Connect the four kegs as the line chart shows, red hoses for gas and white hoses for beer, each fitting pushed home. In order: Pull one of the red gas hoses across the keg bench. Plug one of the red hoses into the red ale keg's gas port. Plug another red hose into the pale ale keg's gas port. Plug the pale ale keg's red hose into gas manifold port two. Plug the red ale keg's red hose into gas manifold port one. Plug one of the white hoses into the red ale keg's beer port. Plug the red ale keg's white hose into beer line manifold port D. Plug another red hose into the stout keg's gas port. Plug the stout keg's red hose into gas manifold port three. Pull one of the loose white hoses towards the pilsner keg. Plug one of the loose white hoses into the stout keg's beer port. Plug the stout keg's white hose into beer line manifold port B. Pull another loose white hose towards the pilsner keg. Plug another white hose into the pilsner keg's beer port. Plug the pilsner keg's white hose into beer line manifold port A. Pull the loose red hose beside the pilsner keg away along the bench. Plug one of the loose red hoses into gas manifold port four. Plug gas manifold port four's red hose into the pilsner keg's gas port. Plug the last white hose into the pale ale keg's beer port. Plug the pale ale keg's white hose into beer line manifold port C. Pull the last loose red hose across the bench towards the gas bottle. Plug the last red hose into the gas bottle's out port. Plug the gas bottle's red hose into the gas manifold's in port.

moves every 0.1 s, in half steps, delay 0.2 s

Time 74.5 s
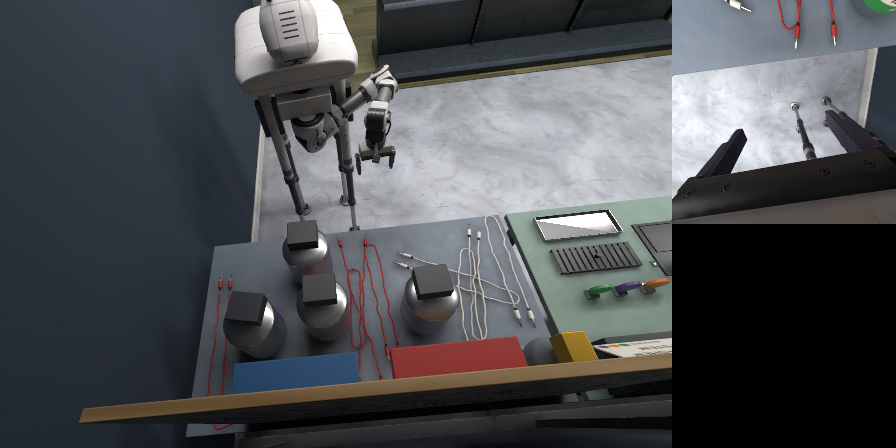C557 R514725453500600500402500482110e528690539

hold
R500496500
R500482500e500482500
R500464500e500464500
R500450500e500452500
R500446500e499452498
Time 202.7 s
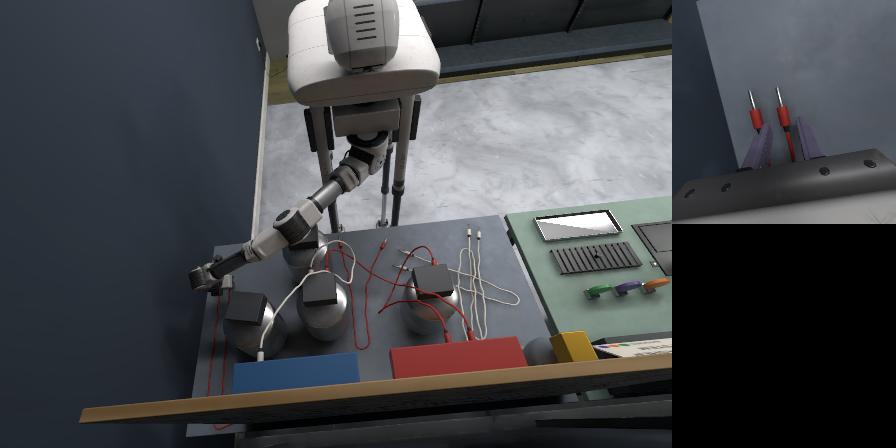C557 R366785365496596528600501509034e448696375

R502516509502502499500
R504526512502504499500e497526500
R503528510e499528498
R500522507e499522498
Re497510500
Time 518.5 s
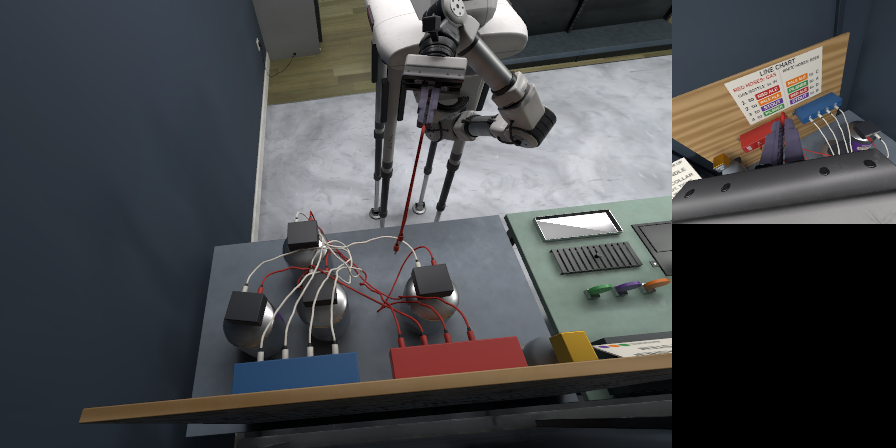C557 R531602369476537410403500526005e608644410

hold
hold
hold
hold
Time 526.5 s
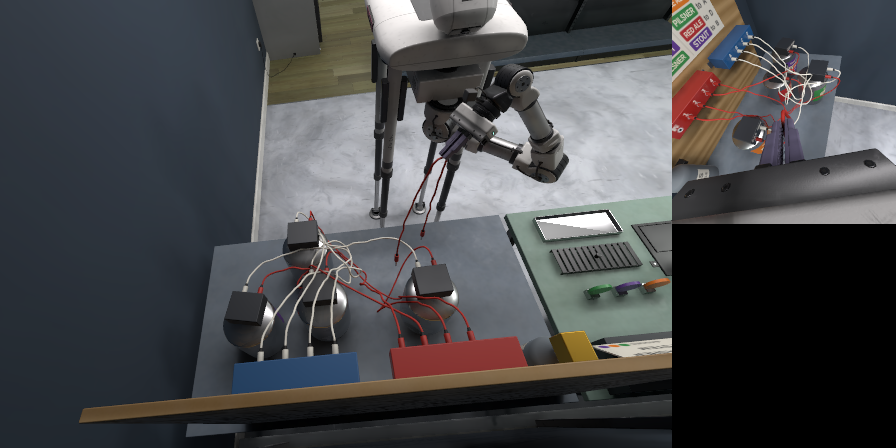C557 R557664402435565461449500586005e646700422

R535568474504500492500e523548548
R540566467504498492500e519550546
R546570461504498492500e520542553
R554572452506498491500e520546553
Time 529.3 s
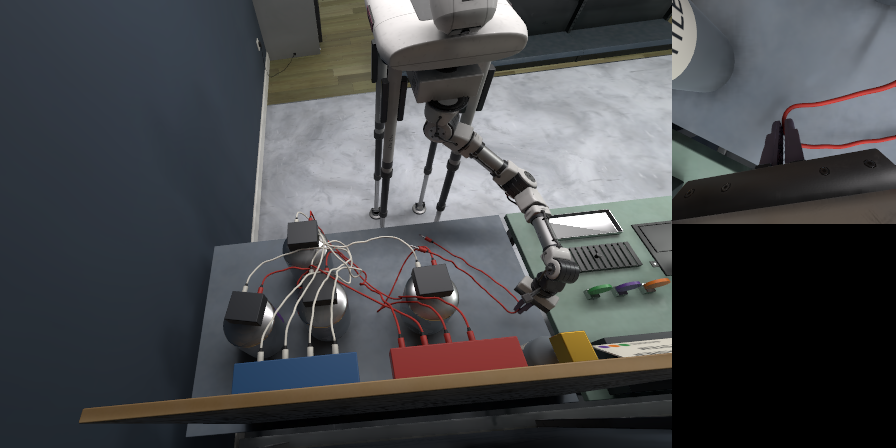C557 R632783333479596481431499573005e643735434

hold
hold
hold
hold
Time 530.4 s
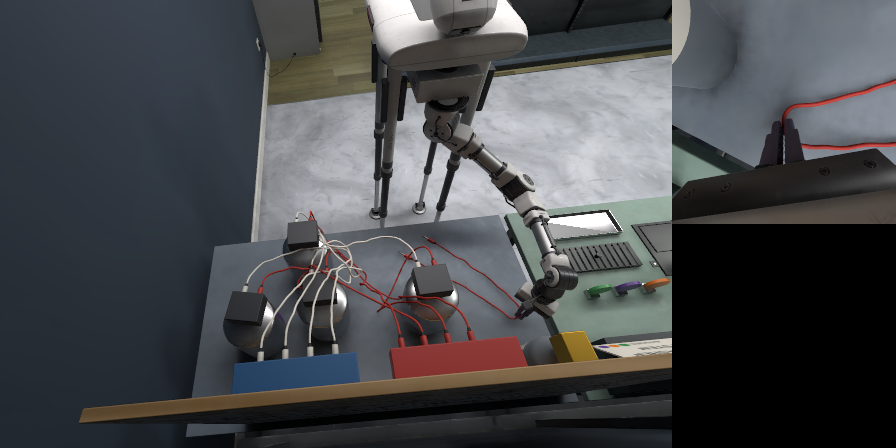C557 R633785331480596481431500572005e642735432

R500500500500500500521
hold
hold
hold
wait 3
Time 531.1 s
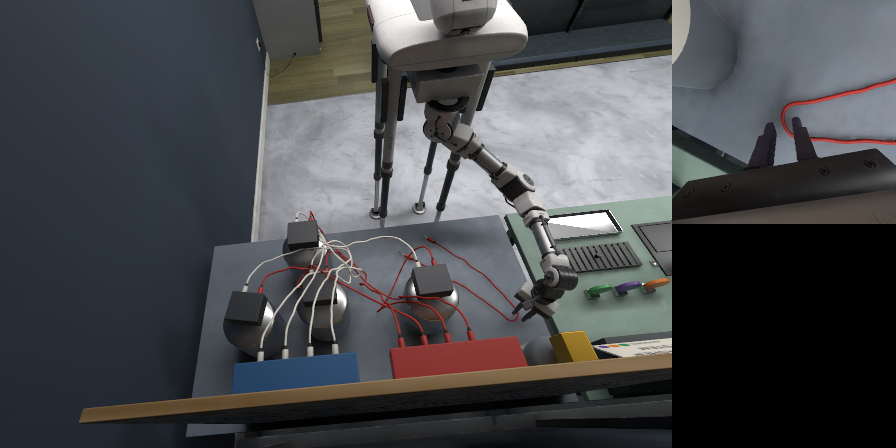C557 R633785331480596481431500572026e642735432

hold
R501480502
R502458503
R505434504
R505424504500500500503
R502410503e518456494
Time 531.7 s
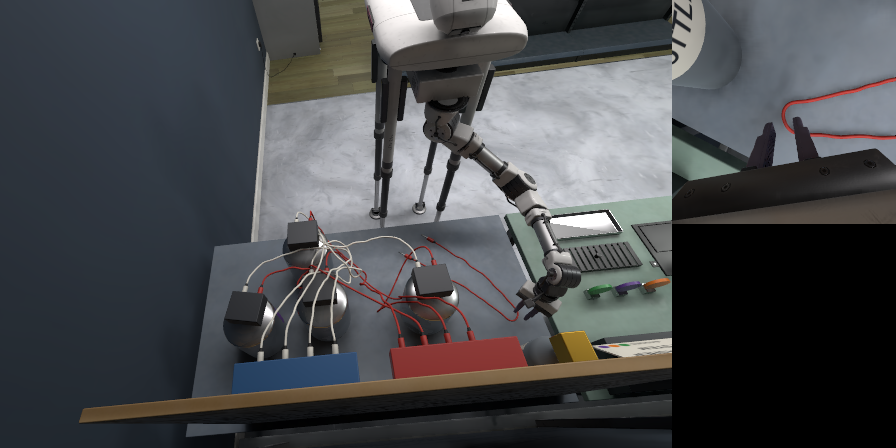C557 R633778331480596481431500572026e644733432

R501398502500500500505
R500382503
R498376504501502502500
R495370506501504502500e514432485
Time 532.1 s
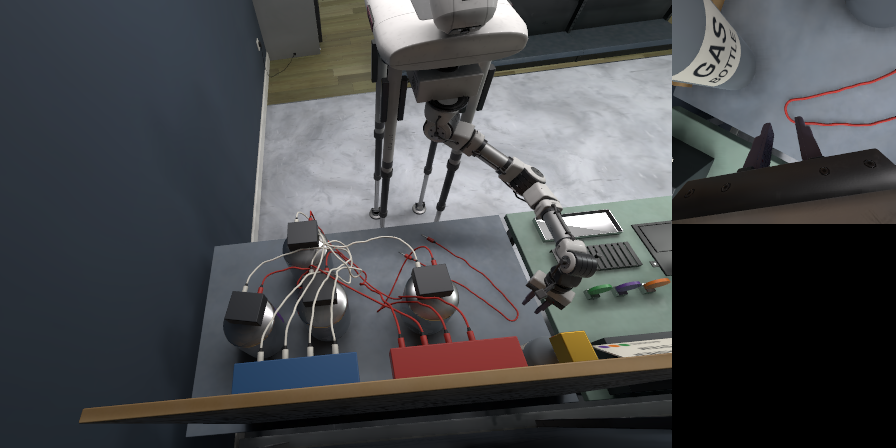C557 R634758332481596480430501572031e647724431

R490374513500508500505
R474382532500520500500e517436502
R455396554500532500500e528424524
R439424576500544500500e536426545
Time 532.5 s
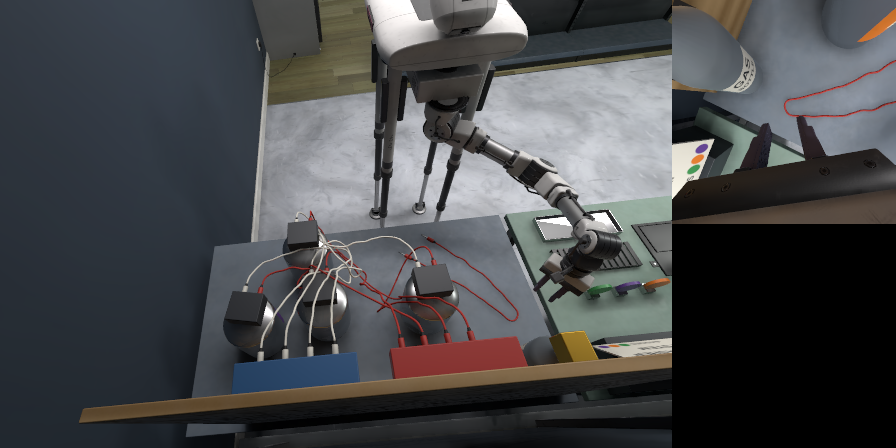C557 R631732335479596482436500577036e650711429

R426454591501552502500e534440552
R419480598502556503500e529464556
R418492601501556502500e525468554
R420500603501558502500e520482547
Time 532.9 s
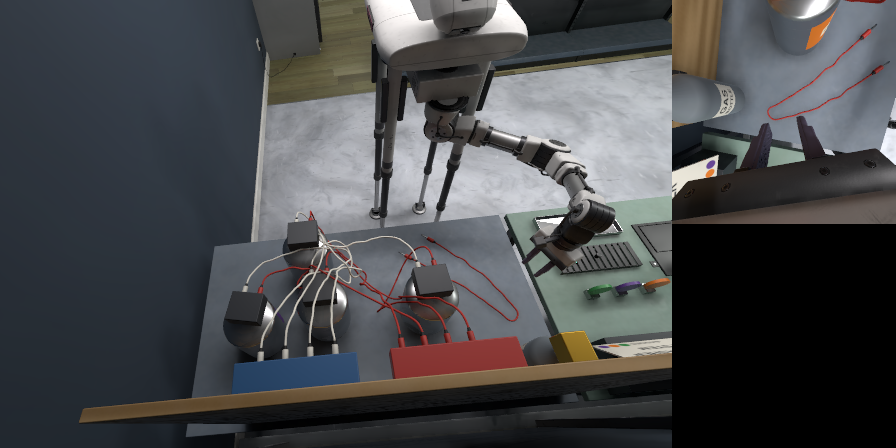C557 R617721352474596490465501593036e656698439

R420502603501558502500e514492535
R420502600502558503500
R420500600502558503500
R420504603501558502500e506488515
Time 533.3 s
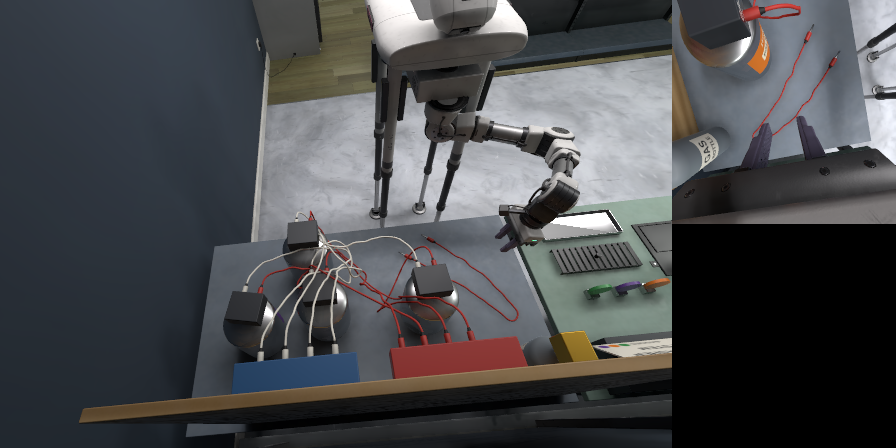C557 R601721373472596501504500600036e660696446

R420508603500558503500e507462522
R423522600501556502500e506466518
R425544594502554503500e502506499
R438576577502544503500
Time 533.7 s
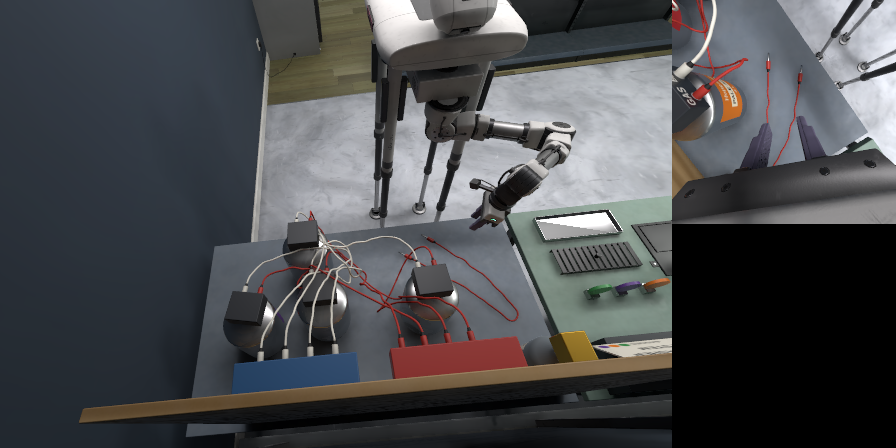C557 R586722394475596511542500591036e661692450

R453600558501534502500e500558497
R474620535501520502500e500568507
R488624517e497566512
R495626506500504500500e498564517
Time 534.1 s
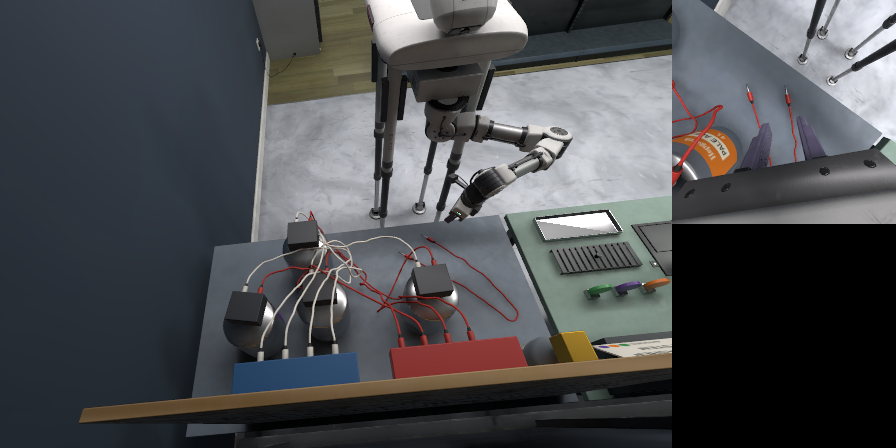C557 R576741406478596519563500578036e660702449

R496626505e495562516
R495614504e494556515
R495596504e491548512
R495570504e494534509
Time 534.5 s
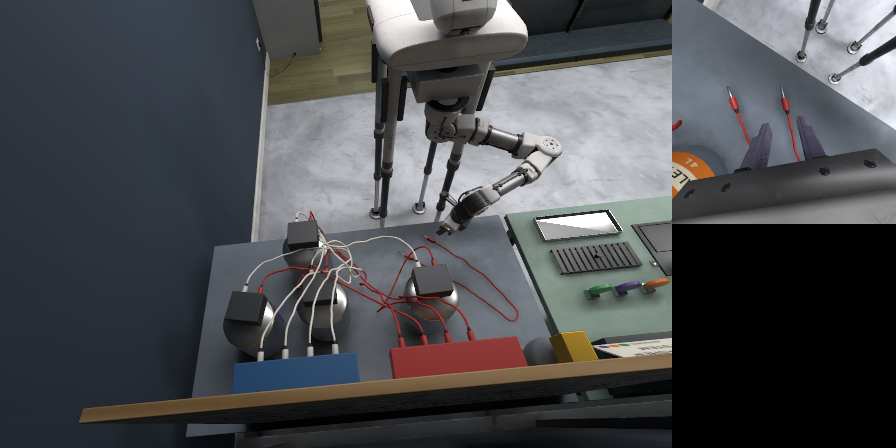C557 R575766407478595519565500576036e659715452

R496546505e498518507
R497522502
hold
R500500500
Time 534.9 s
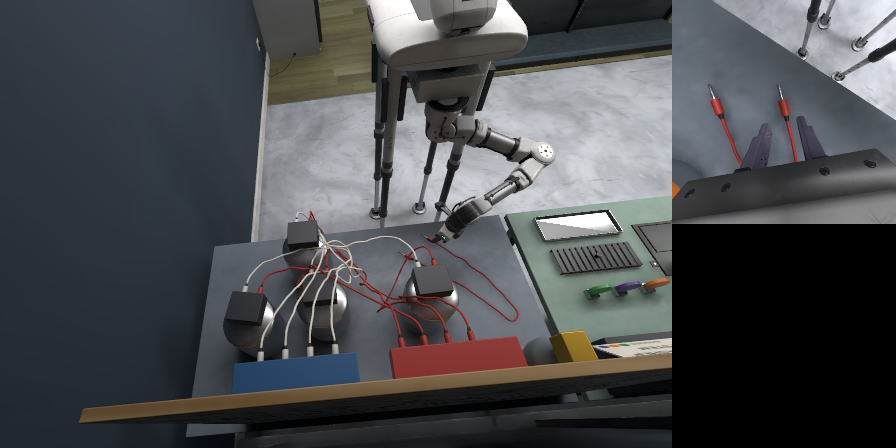C557 R574777408478596519564500577036e658719453

hold
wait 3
R495520506
R491540512
R488550514
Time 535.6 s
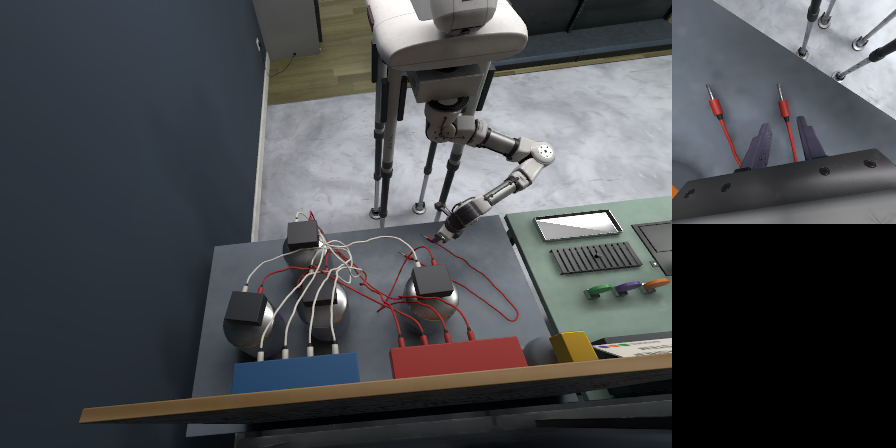C557 R574778408478596519564500577036e658720453

R488546511
R490540510
R493534508
R495520504
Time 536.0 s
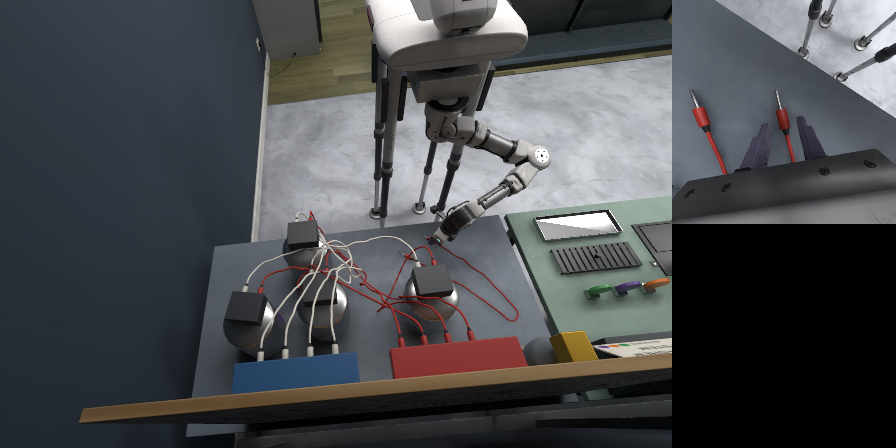C557 R571788411478596519564500577036e657725454

hold
hold
R498502501500500500464
hold
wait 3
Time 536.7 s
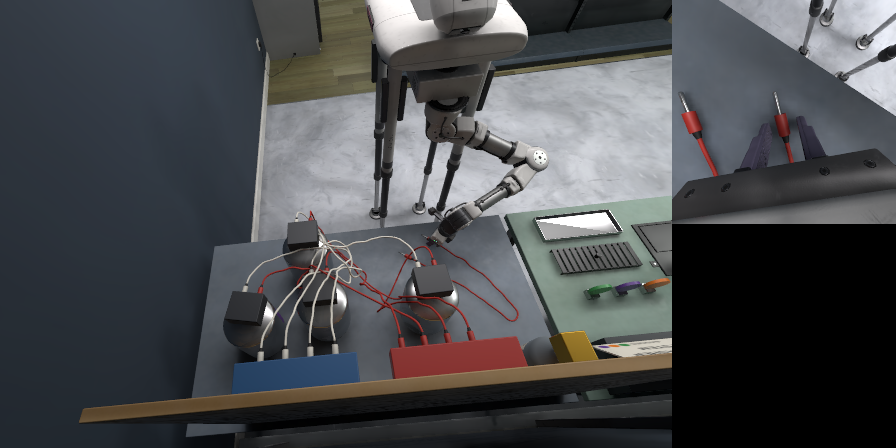C557 R571790411478596519564500577036e656726454

hold
hold
hold
hold
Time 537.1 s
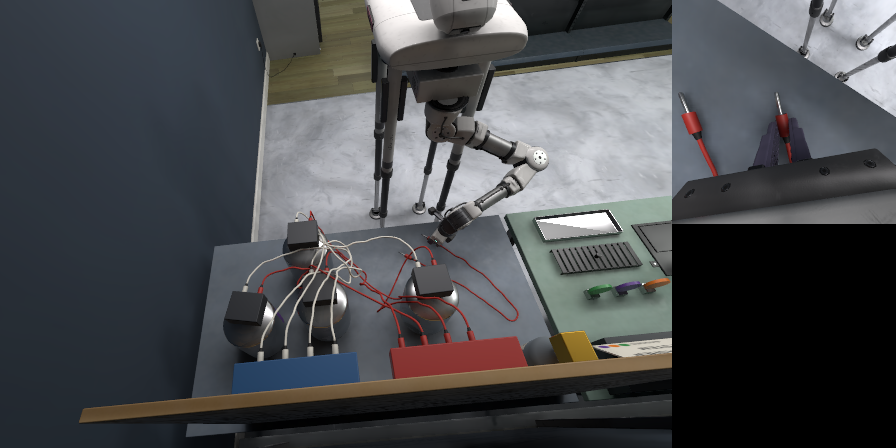C557 R571790412478596519564500577015e656726454

hold
R500482497
R502458496498500501500
R506432498500500503500
R507418500502500503500
R508402504509500508500
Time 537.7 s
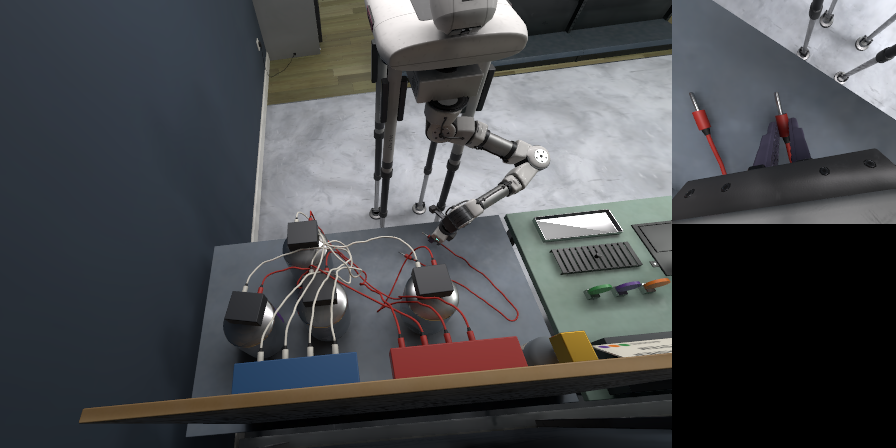C557 R571783411477596518564501577015e657723454

R507388510514500515500
R512374516518498524500
R516368515522494529500e513474530
R526374495520480527500e514472535
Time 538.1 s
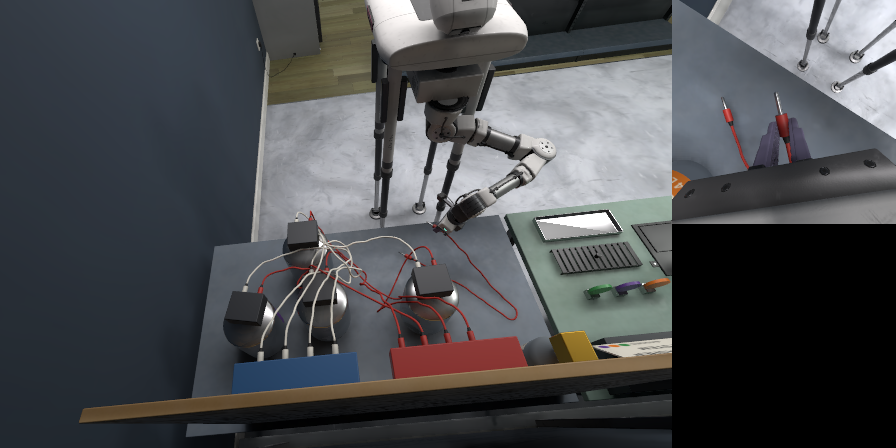C557 R574757413466590527563501577015e660717457

R534388469517462522500e512468533
R542414446511450514500e512474536
R544438432505444506500e510474530
R544458425500440500500e507472522
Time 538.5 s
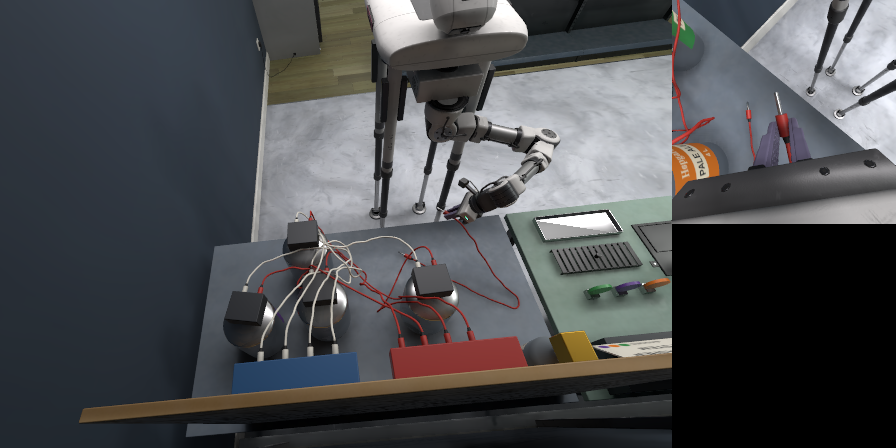C557 R580738408449582525545500589015e663711464

R545472424499440496500e508472524
R545478424498440494500e506468518
R546480425500442493500e504464509
R548480424500442493500e504462505
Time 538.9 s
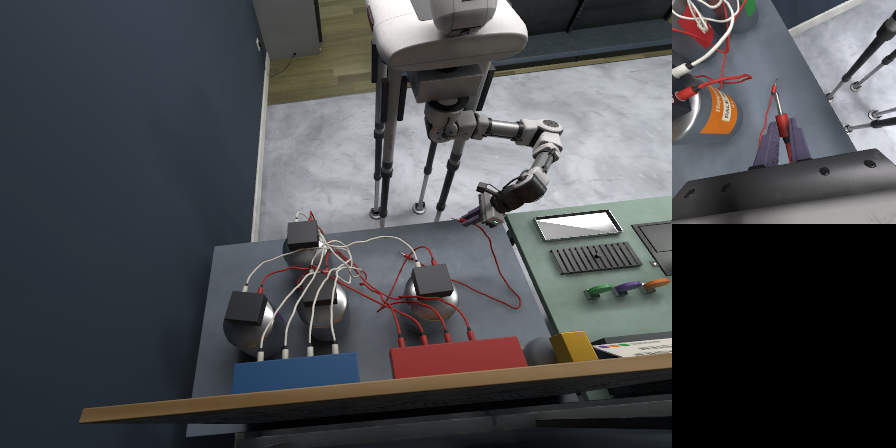C557 R588731393445583503505500600015e664705468

R548480424501442492500
R546480425502440493500
R546482425502440493500e500452490
R549480426502442493500
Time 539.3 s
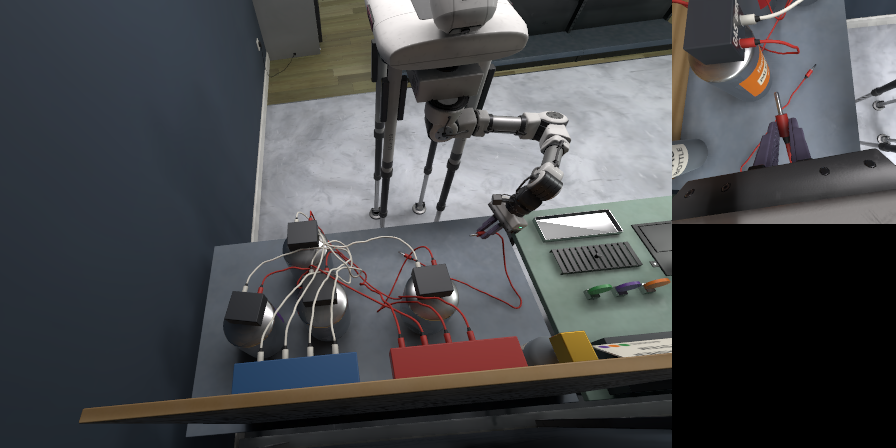C557 R598727377452586482464499593015e664697467

R550480427504442492500
R548480427505442494500
R548480427505442494500e488442464
R546480425506442495500e484440459
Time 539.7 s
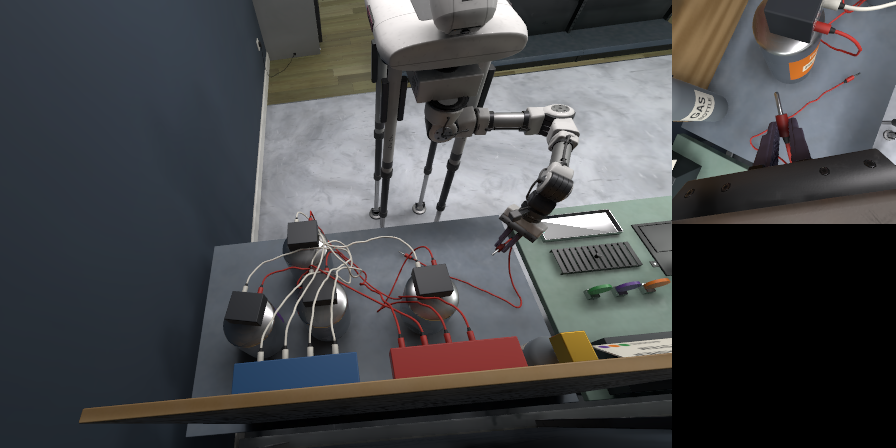C557 R608723362467589468430499571015e663687462

R547478422506442495500e479440448
R544478419509442496500e473446438
R542476416509442496500e466448428
R540478410510442497500e456454415
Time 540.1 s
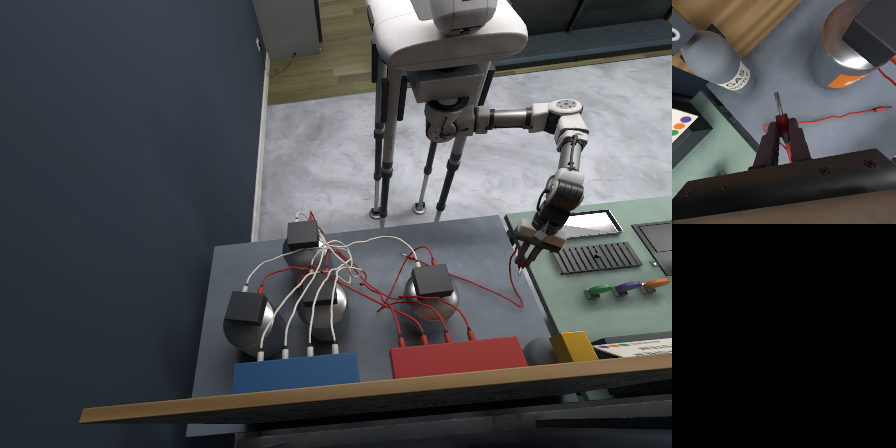C557 R617719346484592463407499537015e659675452

R538478407510444497500
R531492404510454497500
R523506410509466498500
R513518430504482499500e460508433
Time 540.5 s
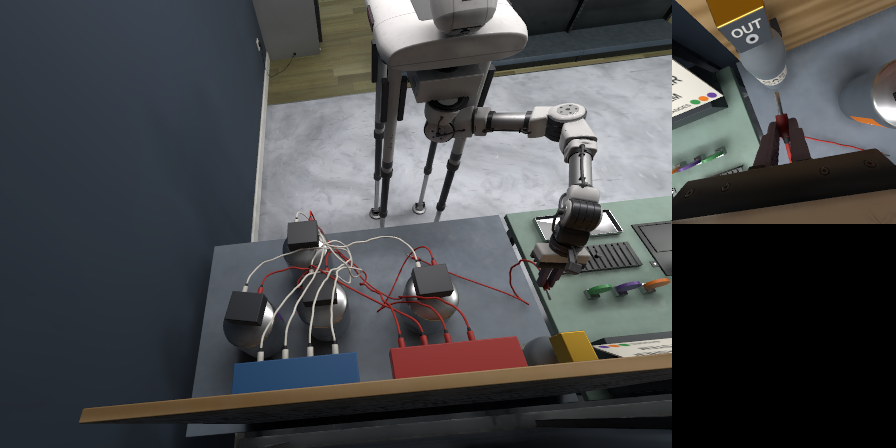C557 R624715328499594467400499500015e649668434

R506518455
R503512480
R501506494500500500500
hold
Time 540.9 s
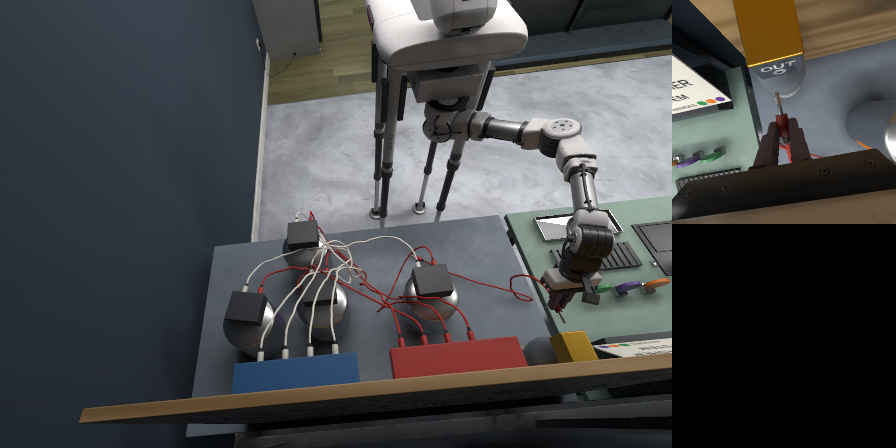C557 R626718317502595469400499492015e643670424

hold
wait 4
R494502492
R488504484499500498500
R487504482
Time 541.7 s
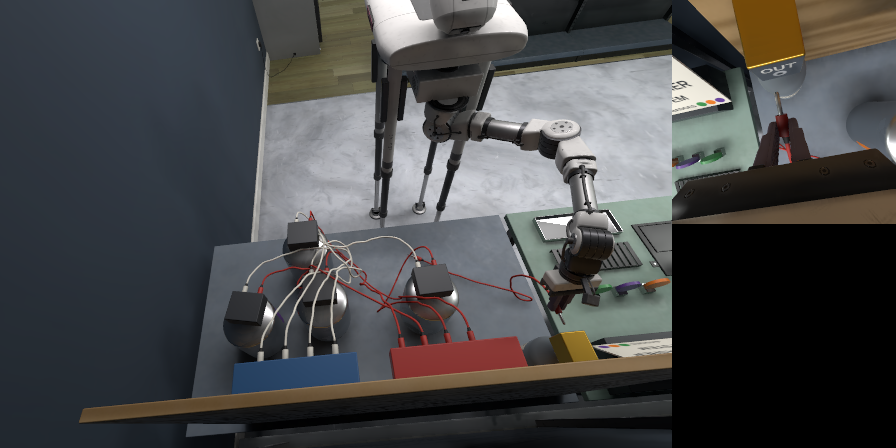C557 R626718317502595469400499492015e643670423

R492502486
R498500487
R500500487
R502500486
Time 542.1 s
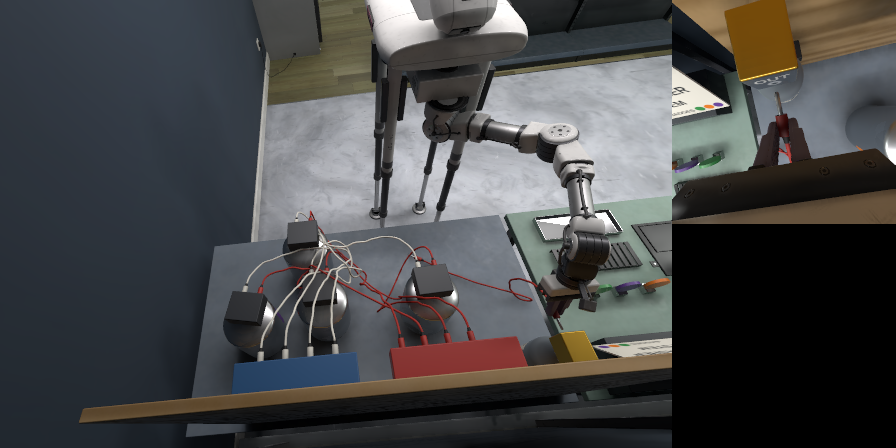C557 R624719313503595468400500492015e641671420

R503498488
R501498492
hold
R499500498
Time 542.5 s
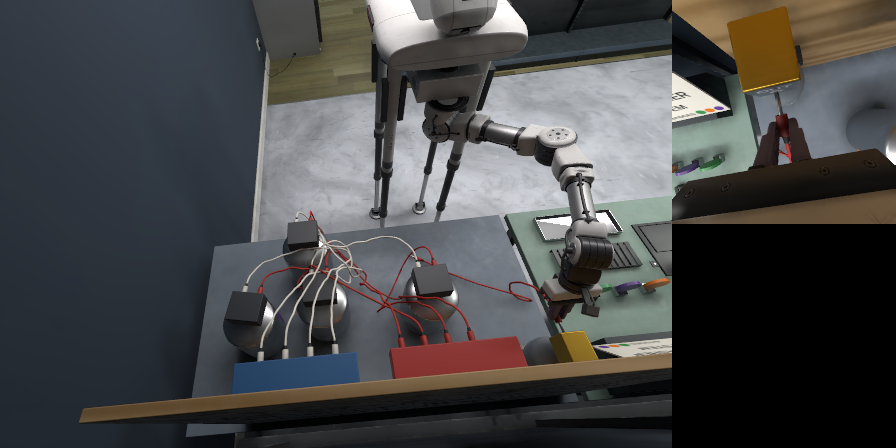C557 R624719311503595469400500492015e639672418

hold
R500500500
R502504509
R504506519500498500500
R510506523
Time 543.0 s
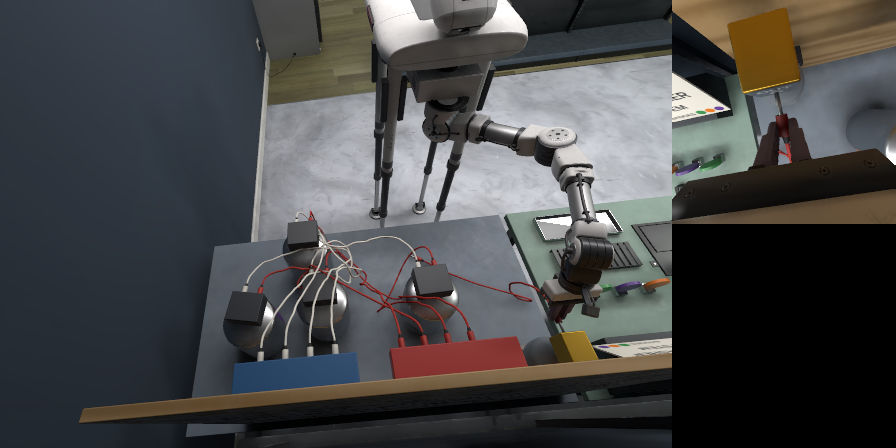C557 R624719311503595468400500492015e640672419

R514500519
R511500512
hold
hold
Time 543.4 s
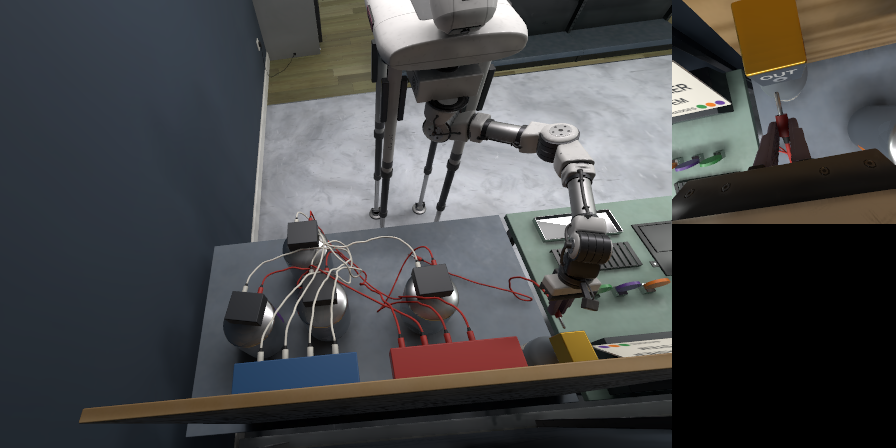C557 R627719315503595468400500491015e643672422

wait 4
R499500498
R495500496e494492495
R489500496502502499500
R488498497
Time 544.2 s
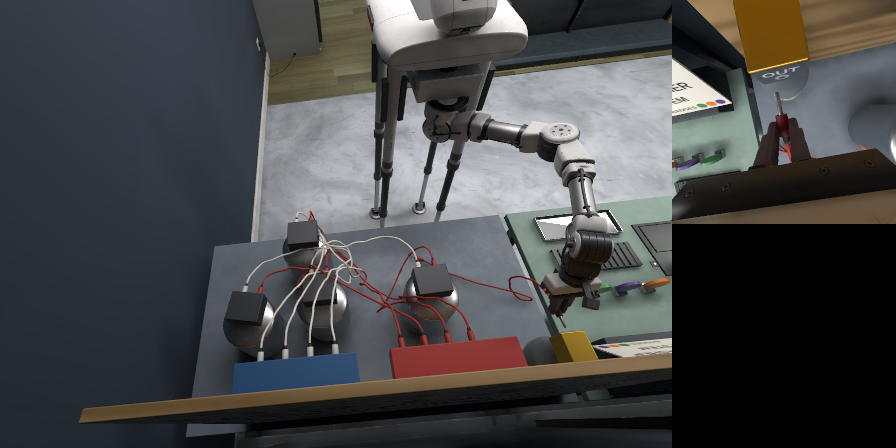C557 R626720315503595468400500491015e642671422

R489498496
R494498492
R497500490
R500500490
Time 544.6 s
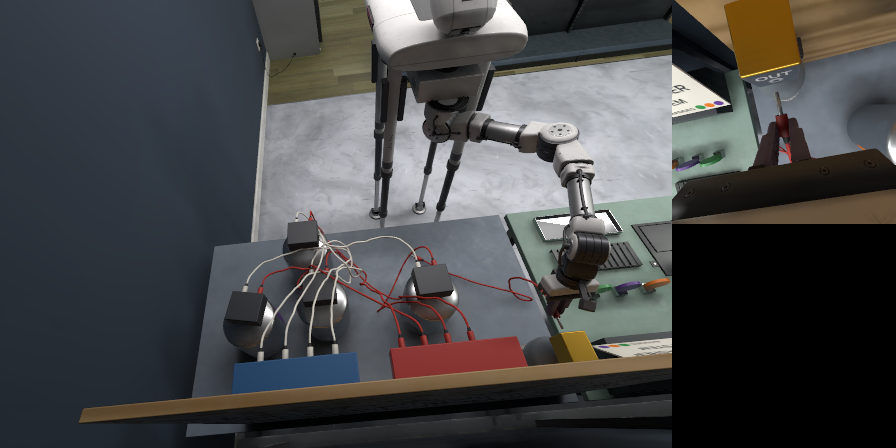C557 R624719314503595469400501492015e641671420

R501500492
R501500492
R500500493
R500500493
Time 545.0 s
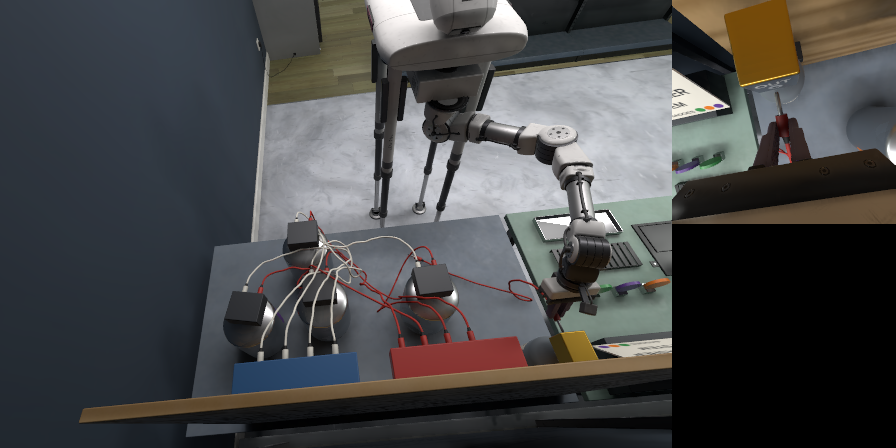C557 R624719312503595469400501491015e640671419

R501500492
R501500492
R501500492
R501500492
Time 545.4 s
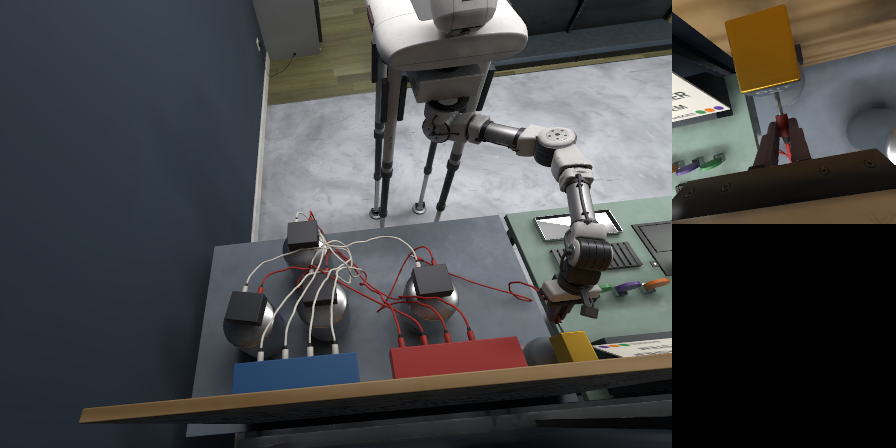C557 R624719311503595469400501492015e639672417

R501500492
R501500494
hold
hold
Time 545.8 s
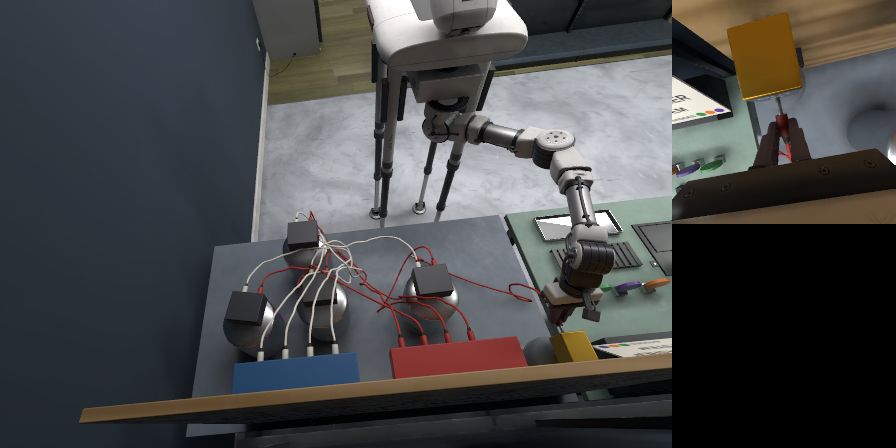C557 R625719309503595469400501492015e637672416

hold
hold
hold
R501500502
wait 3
R501500494
R502500489
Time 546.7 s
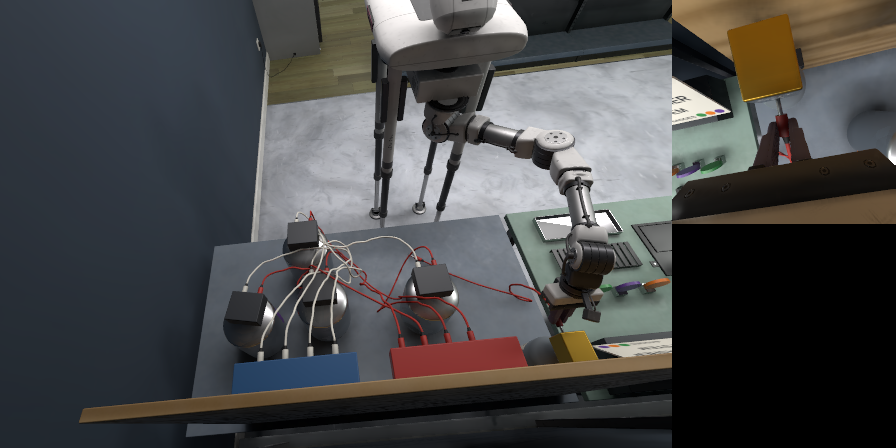C557 R625719309503595469400501492015e638672416

R502500476
R504500465
R505502464
R505502466
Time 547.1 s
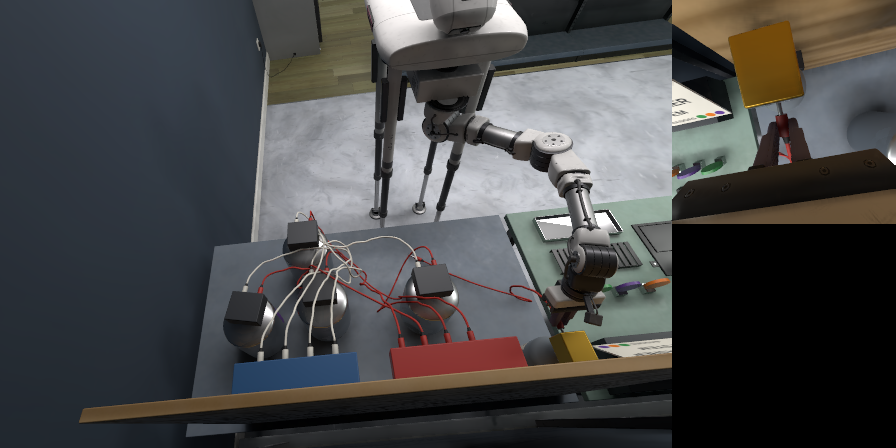C557 R625719306503596471400500492015e634674412

hold
R502502486
hold
hold
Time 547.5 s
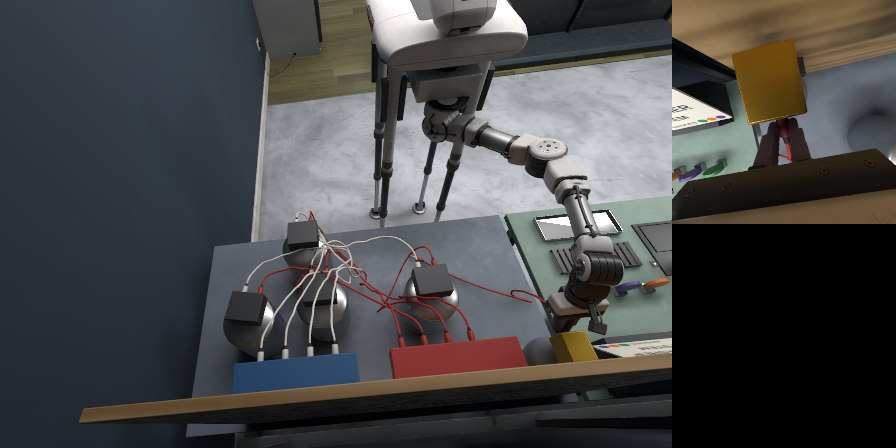C557 R625719303503596471400500492015e632674410

hold
R502502493496500501516
R502502496
hold
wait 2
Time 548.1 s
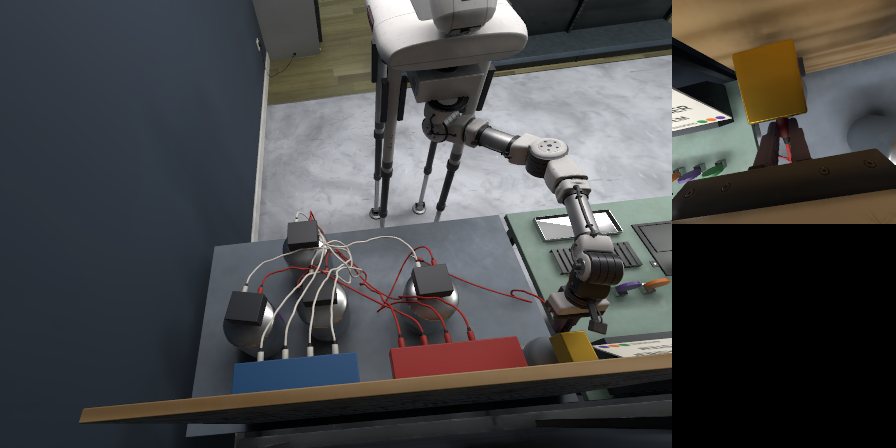C557 R625719303502595470400500492018e632675410

hold
hold
hold
R498482511e504480509
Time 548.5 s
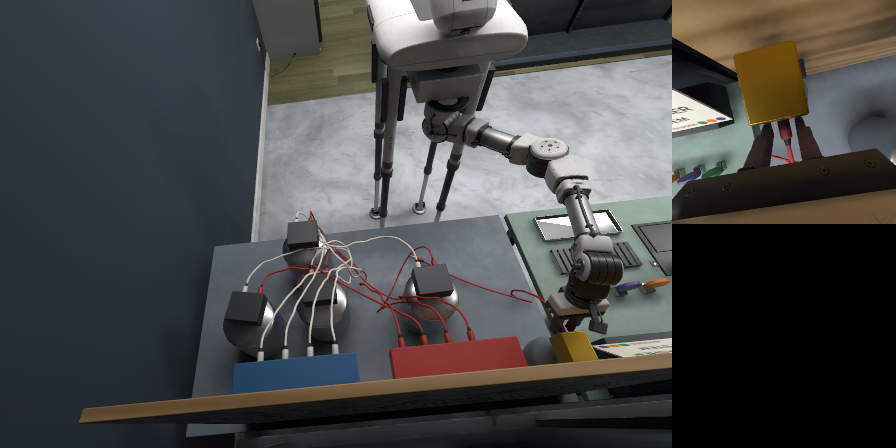C557 R625720303502595469400500492031e633675411

R495464526500502500500
R481456552500514500500
R462468573502530499500
R446486588502546499500e554484569
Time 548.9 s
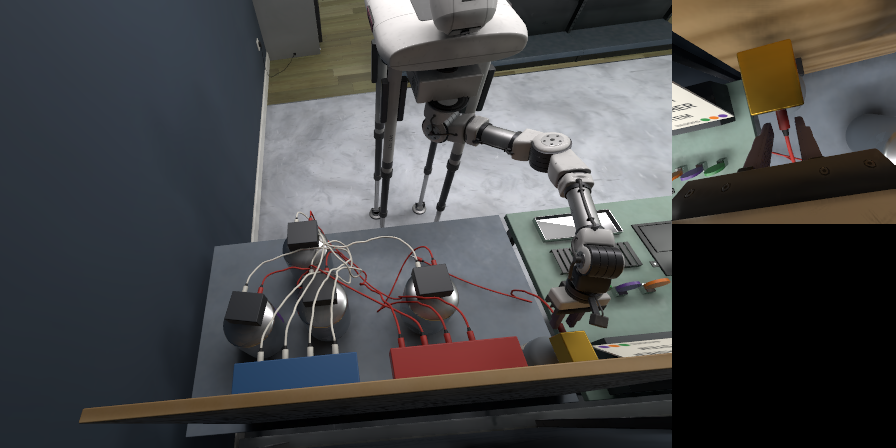C557 R624714308502595469400500495031e636670415

R437500592501554502500e553498568
R435508596501558502500e549506566
R433510598503560500500e542516556
R430510597503560500500e536516551
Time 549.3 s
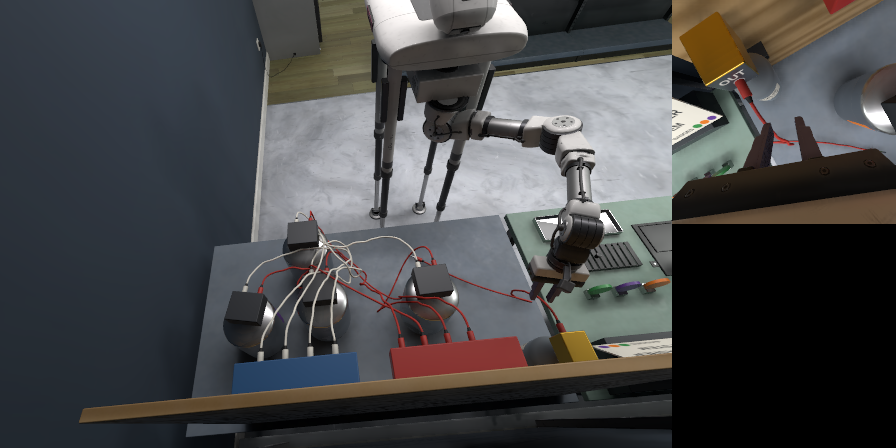C557 R612713327492595470404501530031e647669429

R430510597503560500503e530520543
R432510599501560502500e526518541
R433510600501560502500
R434508599503560500500
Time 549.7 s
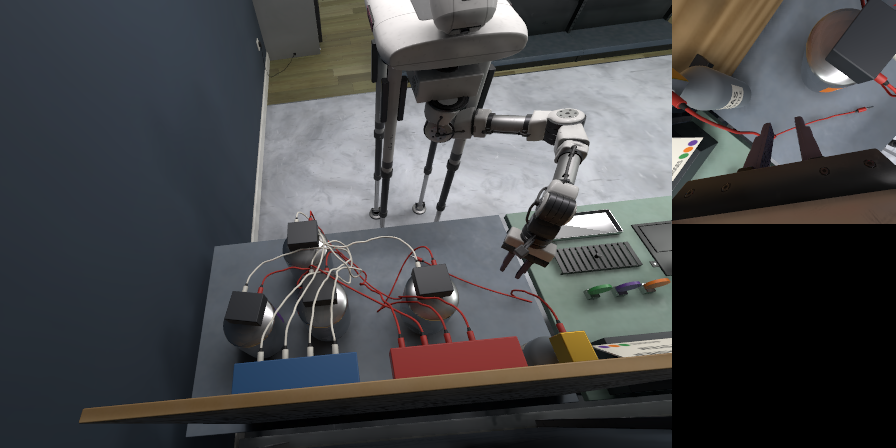C557 R599715346481595477425501566031e653672439

R434508599503560500500e516522525
R434510599503560500500e513524518
R434510599501560502500e510522513
R434510599501560502500e506526505
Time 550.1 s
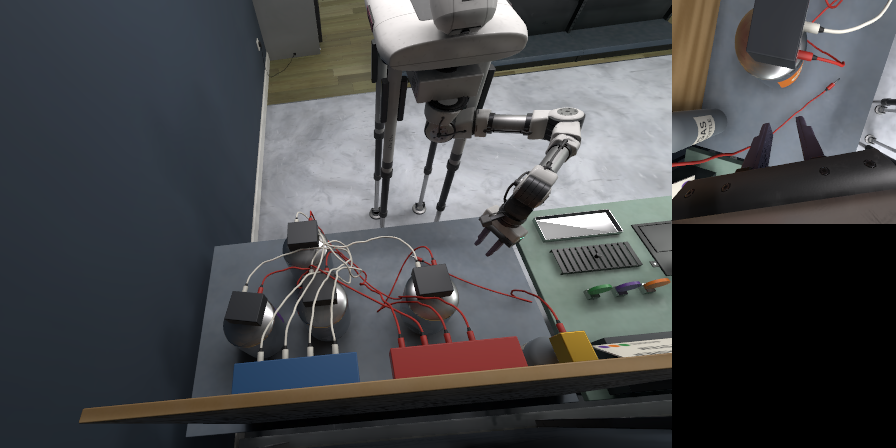C557 R586717367474596487457501590034e657676444

R434510599502560499500e504522499
R436510601502560499500e502522493
R436514601503560500503e496518485
R436526601501560502500e494526479
